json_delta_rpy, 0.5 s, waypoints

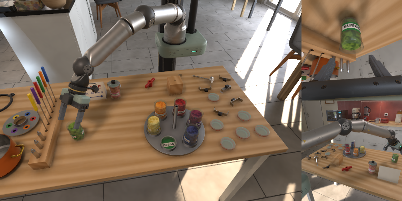R 670 -588 113, 49 -41 -77, 64 77 0, 79. Base. Camera 1168 -326 667, -71 10 -70, 15 99 -2

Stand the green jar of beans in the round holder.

{"arm": {"position": {"x": 1.0, "y": 1.4, "z": -43.2}, "rotation": {"roll": 0.0, "pitch": 0.1, "yaw": 0.0}}, "base": {"forward": 0.0, "left": -0.2, "turn_left": 0.0}}
